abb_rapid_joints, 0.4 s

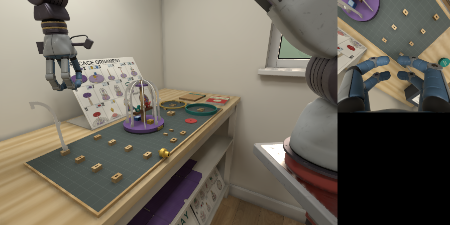R joints 21 40 72 -1 70 -116, 904 -241 997, -4 0 -100, -10 100 0, 15, tips 19 -15 131, 18 15 130, -18 15 130, -18 -15 130. Torso joints 378. Base. Camera 641 311 1105, -4 -94 -33, -100 5 -2
MoveAbsJ [21.2,40.2,72.5,-0.9,69.6,-116.5], vmax, fine, tool0;
g_MoveTo 14.6;
Set_thumb [18.7,-15.2,130.6];
Set_index [18.4,15.4,130.4];
Set_middle [-18.4,14.9,130.3];
Set_ring [-18.4,-15.1,130.5];
Set_torso [378.0];
Set_base [0.0,0.0,0.0];

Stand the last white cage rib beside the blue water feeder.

MoveAbsJ [17.3,41.0,70.7,-2.9,69.9,-153.8], vmax, fine, tool0;
g_MoveTo 14.5;
Set_thumb [18.7,-15.9,130.7];
Set_index [18.4,15.9,130.4];
Set_middle [-18.4,15.0,130.3];
Set_ring [-18.4,-14.9,130.3];
Set_base [0.0,-0.1,0.0];
